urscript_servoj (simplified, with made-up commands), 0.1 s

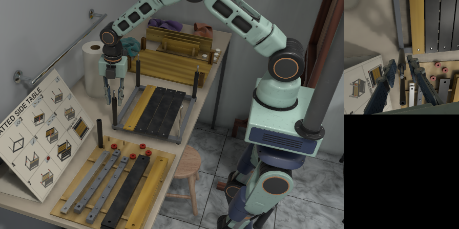R joints -1 52 -1 82 2 45 79, 610 -3 149, 0 0 -100, -99 -17 0, 30. Torso joints 443. Camera 135 1094 1049, 17 -76 -63, -96 -27 7
servoj([-0.0099, 0.9149, -0.0253, 1.4349, 0.0301, 0.7899, 1.3733])
rq_move(199)
set_torso([0.443])

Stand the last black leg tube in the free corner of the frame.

sync()
